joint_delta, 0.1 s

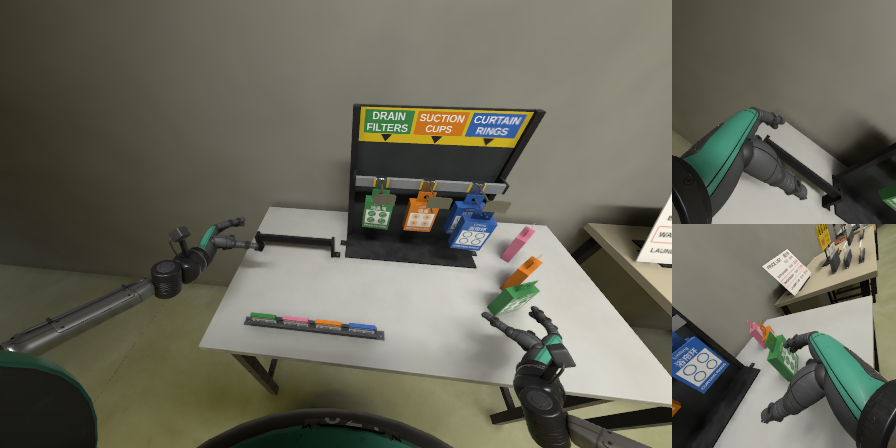R joints -9 76 -53 120 138 76 23, 361 -380 134, 91 15 -39, 16 -99 0, 96, tips 15 -12 123, 24 106 124, 6 107 125, -10 40 66, -21 39 60. L joints -7 64 -21 104 138 12 -1, 509 309 189, 60 -71 -38, -76 -65 1, 96, tips 15 12 123, 24 -105 125, 6 -107 125, -10 -40 66, -21 -39 59. Torso joints 409. Base. Head 6 43. Camera 86 8 653, 72 7 -69, 10 -100 0

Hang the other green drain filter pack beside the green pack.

R476565496424452402621500t500500500i500501500m500500500r500500500l500500500 L501501499500501501500500t500500500i500500500m500500500r500500500l500500500 B500500500
